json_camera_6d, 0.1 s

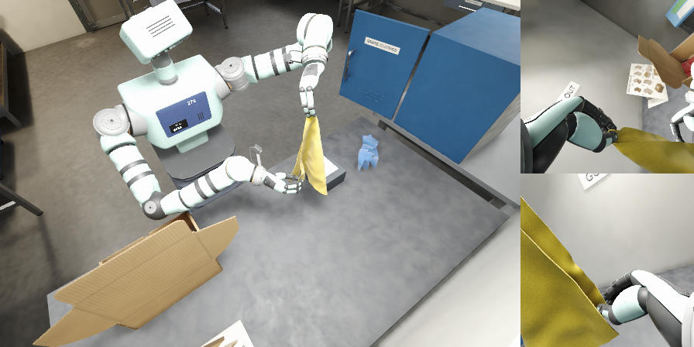R 123 21 825, 89 -13 44, 40 71 -58, 0, tips 13 36 103, 18 47 104, 4 46 104. L 129 -156 663, 20 86 47, 33 -51 79, 0, tips 12 -35 103, 17 -45 105, 4 -46 104. Base. Camera 925, -7 -60 -79
{"right": {"position": [0.123, 0.021, 0.825], "rotation": [0.239, -0.692, -0.682, 0.396, 0.710, -0.582], "gripper": 0.000, "thumb": [0.013, 0.036, 0.103], "index": [0.018, 0.047, 0.104], "middle": [0.004, 0.046, 0.104]}, "left": {"position": [0.129, -0.156, 0.663], "rotation": [-0.923, 0.003, 0.386, 0.329, -0.514, 0.792], "gripper": 0.000, "thumb": [0.012, -0.035, 0.103], "index": [0.017, -0.045, 0.105], "middle": [0.004, -0.046, 0.104]}, "base": [0.000, 0.000, 0.000]}

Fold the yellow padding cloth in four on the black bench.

{"right": {"position": [0.123, 0.021, 0.825], "rotation": [0.238, -0.692, -0.682, 0.396, 0.710, -0.582], "gripper": 0.000, "thumb": [0.014, 0.039, 0.101], "index": [0.018, 0.044, 0.103], "middle": [0.004, 0.045, 0.104]}, "left": {"position": [0.129, -0.156, 0.663], "rotation": [-0.922, 0.004, 0.387, 0.330, -0.515, 0.791], "gripper": 0.000, "thumb": [0.014, -0.040, 0.101], "index": [0.017, -0.040, 0.103], "middle": [0.004, -0.046, 0.104]}, "base": [0.000, 0.000, 0.000]}
